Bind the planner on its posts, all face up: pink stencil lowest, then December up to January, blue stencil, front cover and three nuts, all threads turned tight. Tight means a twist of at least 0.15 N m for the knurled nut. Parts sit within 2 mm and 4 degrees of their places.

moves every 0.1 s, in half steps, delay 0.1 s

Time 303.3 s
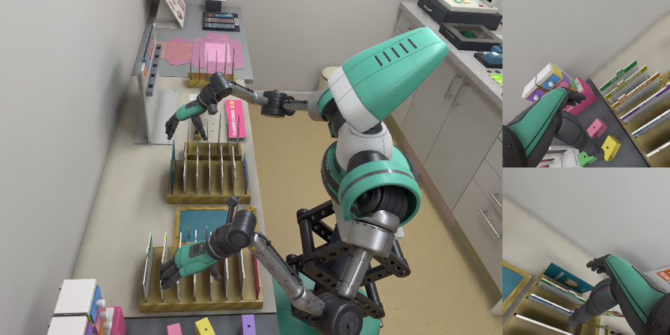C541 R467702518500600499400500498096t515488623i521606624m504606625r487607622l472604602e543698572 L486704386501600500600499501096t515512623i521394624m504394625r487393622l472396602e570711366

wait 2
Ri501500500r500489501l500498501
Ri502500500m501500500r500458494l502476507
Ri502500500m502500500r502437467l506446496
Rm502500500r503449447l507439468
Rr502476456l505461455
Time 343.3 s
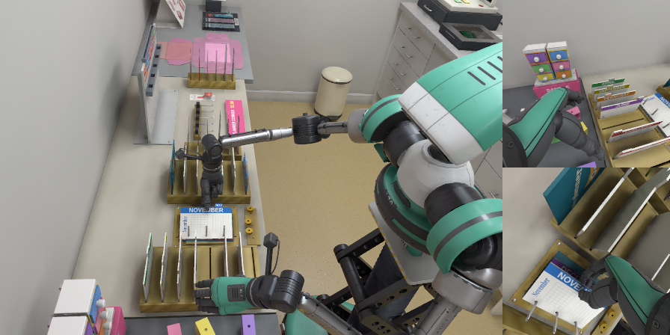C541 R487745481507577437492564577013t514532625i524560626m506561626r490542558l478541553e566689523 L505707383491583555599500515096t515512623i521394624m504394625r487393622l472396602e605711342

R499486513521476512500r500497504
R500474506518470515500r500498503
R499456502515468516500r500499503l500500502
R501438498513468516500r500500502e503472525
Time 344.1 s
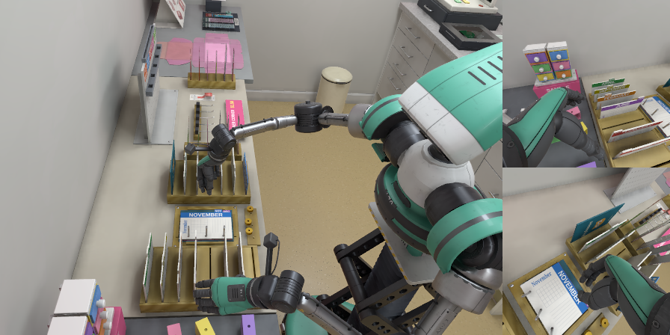C541 R486727485508592461449538578014t515532625i524560626m506561625r490540565l479539560e568681531 L505707383492583555599500515096t515512623i521394624m504394625r487393622l472396602e605711342

R455452567511468515500
R448472581511468515500
R447488585513468516500
R447498585513466516500
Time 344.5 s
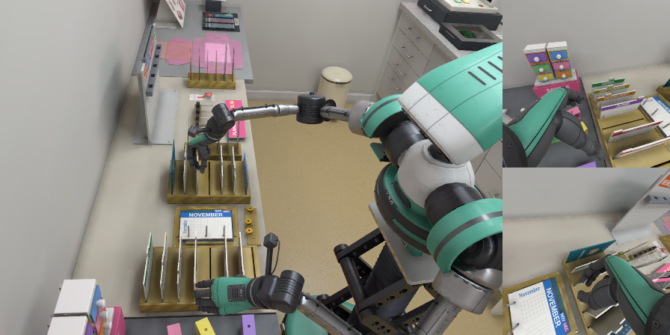C541 R476717501505596473426521563014t515532625i524560626m506561625r490540566l479539560e570675536 L505707383491583555599500515096t515512623i521394624m504394625r487393622l472396602e605711342

R450500581513466518500
R460500566513468518500e511488515
R472500545513468518500
R486500525513468518500
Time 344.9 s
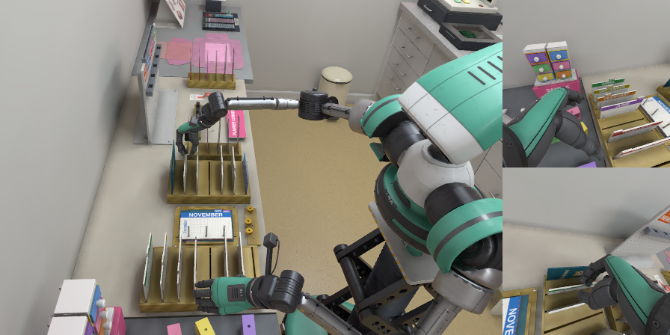C541 R466717517499599484410506543014t515532625i524560626m506561625r490540566l479539560e572673538 L505707383491583555599500515096t515512623i521394624m504394625r487393622l472396602e605711342

R498500506513468518500
R503500499513468518500
R503500497513468516500
R503504499513468516500
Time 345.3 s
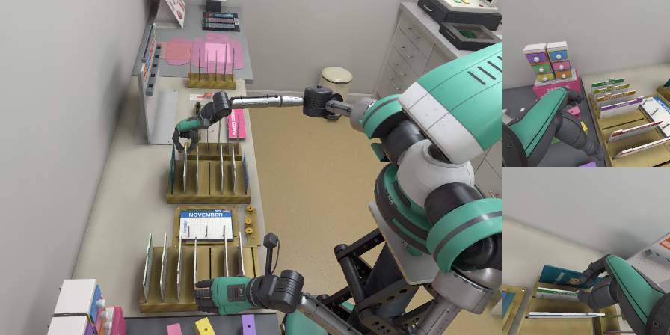C541 R465717519489599492402491520014t515532625i524560626m506561625r490540566l479539560e577673542 L505707383492583555599500515096t515512623i521394624m504394625r487393622l472396602e605711342

R503506499511468515500
R503512499510472514500
R503516499508478512500
R501514498504488506500
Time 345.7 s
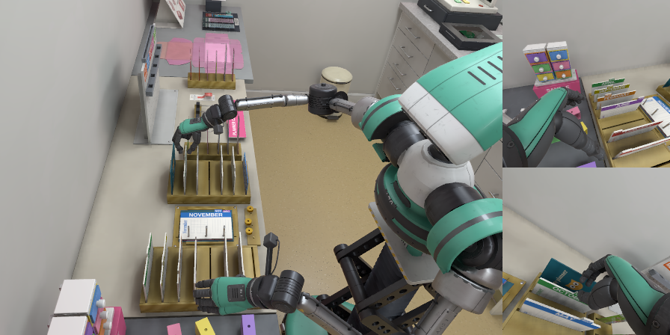C541 R465719519479598498402479497014t515532625i524560626m506561625r490540566l479539560e581672545 L505707383492583555599500515096t515512623i521394624m504394625r487393622l472396602e605711342

R500508500501496503500
hold
hold
hold
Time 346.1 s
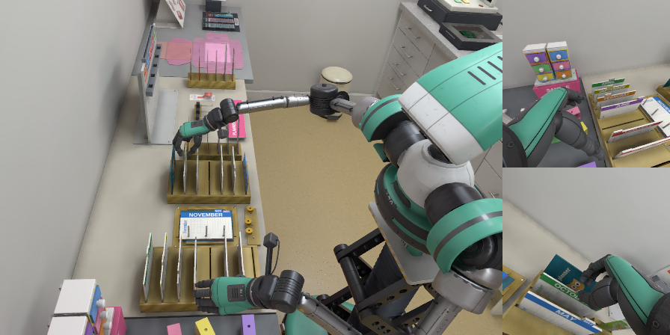C541 R465720519477597498403477493014t515532625i524560626m506561625r490540566l479539560e581673545 L505707383492583555599500515096t515512623i521394624m504394625r487393622l472396602e605711342

R500510500
R500522500
R500536500
R499542502t500504500i500497500m500498500
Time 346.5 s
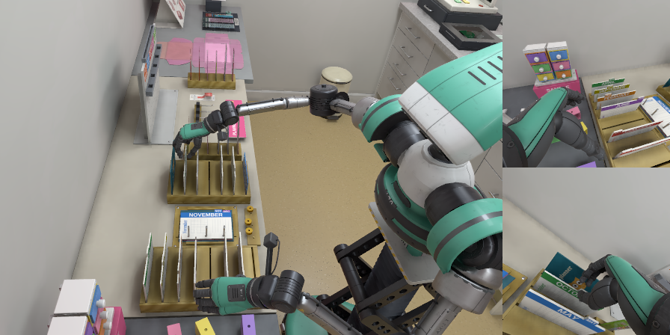C541 R465725519477597498403477493014t515532625i524560626m506561625r490540566l479539560e581674545 L505707383491583555599500515096t515512623i521394624m504394625r487393622l472396602e605711342

R499538502t500506500i500495500m500496500
R500528500t500506500i500494500m500496500
R500514500t500506500i500494500m500496500
R500504500t500506500i500494500m500495500
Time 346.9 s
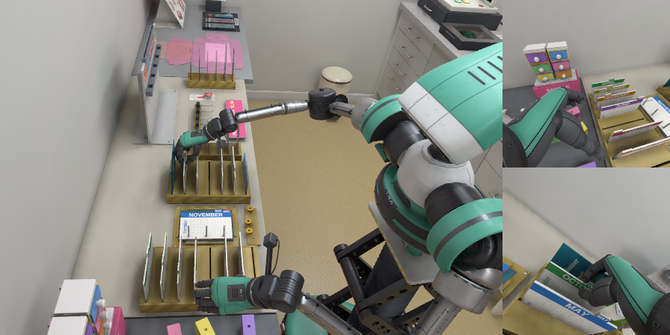C541 R465731519477597498403477493003t515538625i524555626m506557625r490540566l479539560e581676543 L505707383492583555599500515096t515512623i521394624m504394625r487393622l472396602e605711342

Rt500501499i500499499
Rt500500499
Rt501510497i499494498m500498499r500500499
Rt502517495i498491498m500496498r500500497l501500498
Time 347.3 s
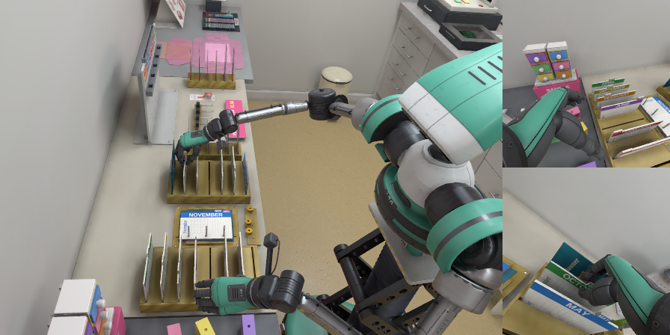C541 R465731519477597498403477493001t515538625i524554626m506554625r490540566l479539560e580677543 L505707383492583555599500515096t515512623i521394624m504394625r487393622l472396602e605711342

R500496500t502521492i498489496m500494496l501500497
R500490500i497489496m500493496r500500497
R500472500t502519493i497489496m499492496r500500497l501500497
R502452501
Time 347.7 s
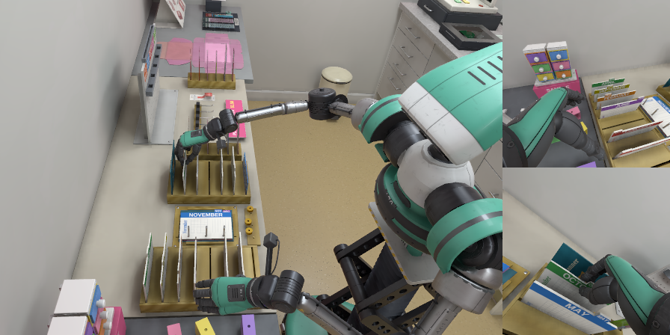C541 R464729519477597498403477493000t515541625i525554626m507554625r490540562l479539556e581676544 L505707383492583555599500515096t515512623i521394624m504394625r487393622l472396602e605711342

R502432501501500498500r500500497l500500498
R500416500497504497500r499500497l500500498
R500408500492512493500
R500410500490518488500r500501497l500501498e482474495
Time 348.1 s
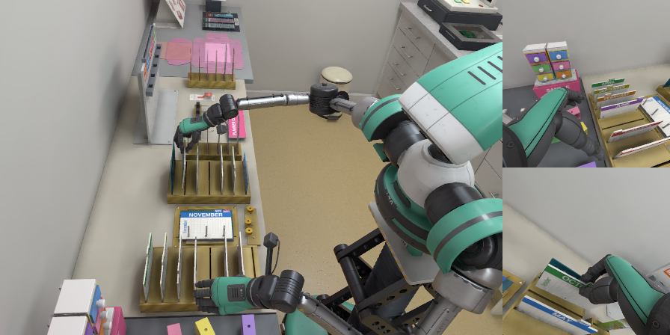C541 R465712519480598497402480498000t515540625i524553626m506554625r490540559l479539554e580671545 L505707383491583555599500515096t515512623i521394624m504394625r487393622l472396602e605711342

R500420494487524482500e475478488
R505436487484528481500
R515460467484530481500r499501499l500501499
R524478449484530479500
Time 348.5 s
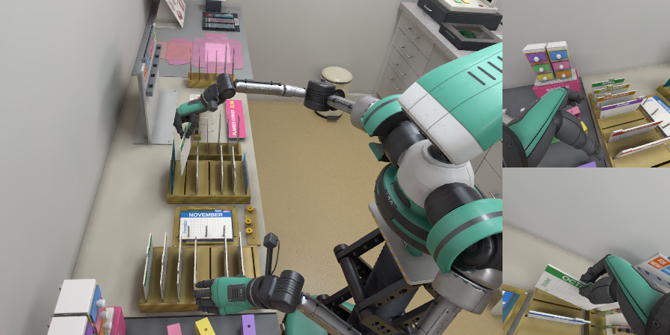C541 R467698516492599488402494519000t515540625i524553626m506554625r490541557l479540552e575668542 L505707383492583555599500515096t515512623i521394624m504394625r487393622l472396602e605711342

R532492433484528479500
R534498427484528481500r500501499l500501499
R537500426484528481500
R537500426484530481500
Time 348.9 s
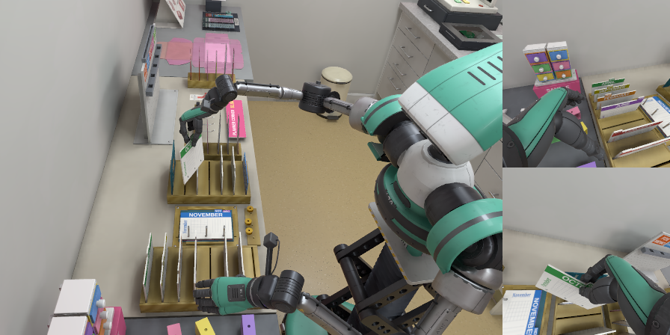C541 R473697502501597478408510537000t515540625i524553626m506554625r490542556l478541551e572668540 L505707383492583555599500515096t515512623i521394624m504394625r487393622l472396602e605711342

R537500426484530479500
R537500424483528478500e476504474
R537502424482528480500e478504474
R536502428484528481500e478506473
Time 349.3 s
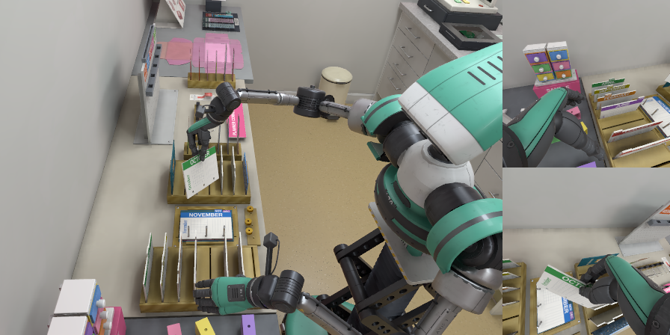C541 R483697483510592462423531556000t515540625i524553626m506554625r490542556l478542551e566670533 L505707383491583555599500515096t515512623i521394624m504394625r487393622l472396602e605711342

R530500439484528479500
R523500455483528478500
R513502477482530480500
R505502493484530481500
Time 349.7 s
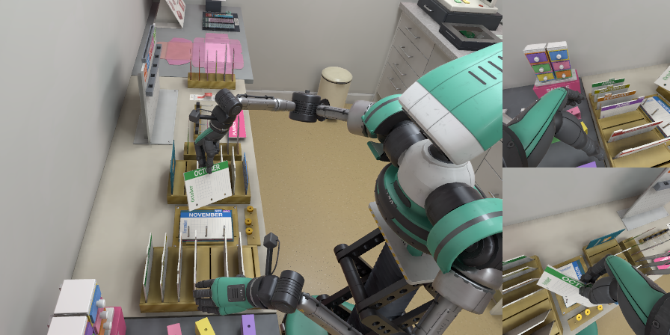C541 R488697472513585448442549565000t515540625i524553626m506554625r490542556l478542551e562672528 L505707383492583555599500515096t515512623i521394624m504394625r487393622l472396602e605711342

R502510501484528481500
R501522503482528480500
R500540504482528480500
R501558503484528481500
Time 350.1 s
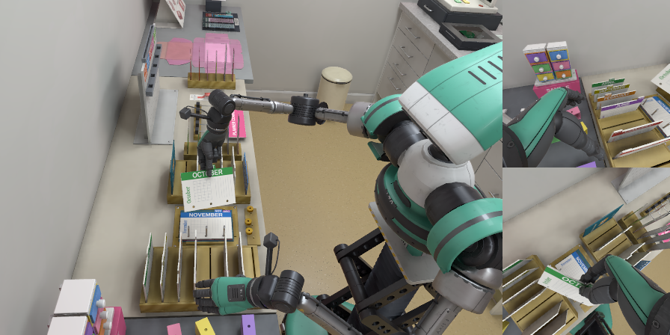C541 R488702472512575435466565568000t515540625i524552626m506554625r490542556l478542551e562675527 L505707383491583555599500515096t515512623i521394624m504394625r487393622l472396602e605711342

R501568503484528481500
R501568503484528481500
R501556503487526484500
R501542503490520488500
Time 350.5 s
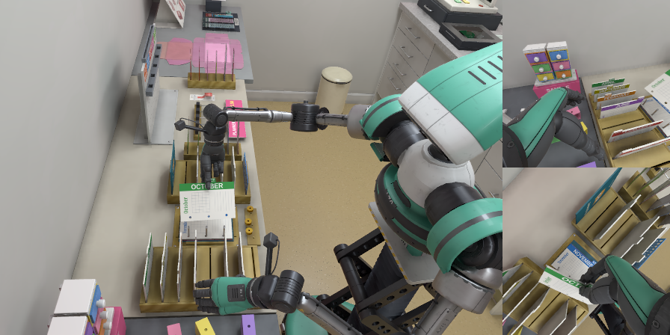C541 R488716472507565425489576564000t515540625i524552626m506554625r490542556l478542551e564681526 L505707383492583555599500515096t515512623i521394624m504394625r487393622l472396602e605711342

R502522501495510492500
hold
hold
R500508500500502500500
